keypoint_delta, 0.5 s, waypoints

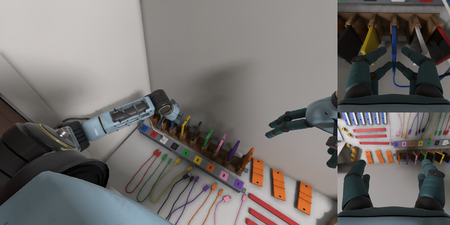R 319 345 188, 0 100 0, -82 0 57, 112, tips 19 -66 131, 19 66 131, -19 66 131, -19 -66 131. L 25 617 476, 26 89 38, -83 0 55, 29, tips 19 23 132, 19 -22 131, -19 -9 131, -19 10 130. Base. Camera 772, 0 78 63, 100 0 0

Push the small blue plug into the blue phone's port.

R500500500500500500500500500 L487517482528473533520473538i500500500m500511495r500488495 B500500500
